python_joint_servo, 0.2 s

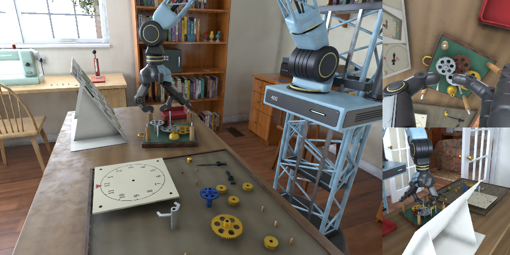R joints 1 31 -21 110 16 42 148, 627 -192 100, 0 0 -100, -100 0 0, 23, tips 0 -24 158, 30 122 159, 0 22 160, -30 125 157. Torso joints 475. Base. Camera 912 663 396, -42 -83 -38, -89 45 2
arm.servo_j([0.026, 0.537, -0.370, 1.928, 0.274, 0.737, 2.582])
arm.gripper.move(0.023)
arm.move_thumb(0.000, -0.024, 0.158)
arm.move_index(0.030, 0.122, 0.159)
arm.move_middle(0.000, 0.022, 0.160)
arm.move_ring(-0.030, 0.125, 0.157)
torso.move(0.475)
base.move(0.000, 0.000, 0.000)

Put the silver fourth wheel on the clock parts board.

arm.servo_j([0.044, 0.555, -0.350, 1.934, 0.276, 0.710, 2.579])
arm.move_index(0.030, 0.125, 0.156)
arm.move_middle(0.000, 0.021, 0.160)
arm.move_ring(-0.030, 0.124, 0.157)
